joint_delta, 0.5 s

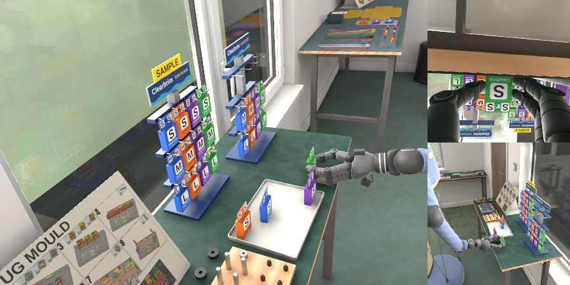R joints 34 56 -109 90 63 -12 -26, 671 -390 32, 95 23 -20, -23 97 1, 51, tips 0 -37 176, 15 36 178, -15 36 178. Torso joints 916. Base. Camera 325 494 692, 57 -65 -50, -80 -59 -13

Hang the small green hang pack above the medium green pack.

R570565503572399464522484t500508499i500493499m500494498 B500500500
